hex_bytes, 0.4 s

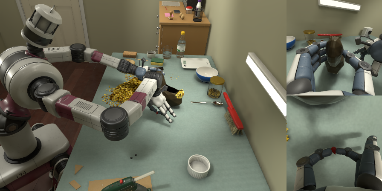R 84 757 865, 14 98 11, 81 -5 -59, 8, tips 0 -15 129, 23 91 139, 0 11 130, -23 94 137. L 98 641 1021, 89 11 -43, -44 1 -90, 40, tips 0 31 145, 23 -26 146, 0 -27 147, -23 -27 146. Camera 791, 0 60 80, 100 -1 0

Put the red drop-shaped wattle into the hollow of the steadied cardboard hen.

A4685F50676E7DEC5AFFF80080080080080D7F48008008008008107EC800801801800800800CC6800800800800800800800800800800800800
